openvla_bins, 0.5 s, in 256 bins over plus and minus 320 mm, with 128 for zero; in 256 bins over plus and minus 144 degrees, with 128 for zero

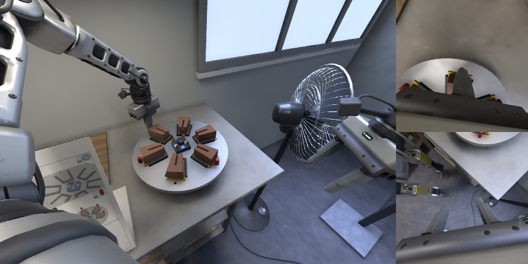R 274 88 321, -34 69 64, 12 -65 75, 60. L -203 -24 618, 0 76 65, 53 -55 64, 0. Base. Head 28 41. Camera 1352, 0 -76 -65

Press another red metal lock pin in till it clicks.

128 128 128 128 128 128 140 127 124 124 128 128 128 1 128 128 128 128 128
